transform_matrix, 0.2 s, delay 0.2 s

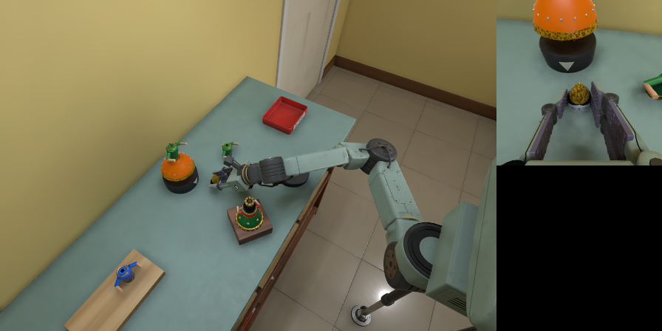R 829 -21 31, 75 13 -64, 17 -99 0, 37. Base. Camera 444 407 865, 31 -52 -80, -85 -52 0
matrix: 0.635 0.166 0.754 0.829 0.107 -0.986 0.127 -0.021 0.765 0.000 -0.644 0.031; gripper: 0.037
base: 0.000 0.000 0.000

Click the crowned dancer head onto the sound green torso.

matrix: 0.636 0.165 0.754 0.831 0.107 -0.986 0.126 -0.020 0.765 0.000 -0.644 0.064; gripper: 0.026
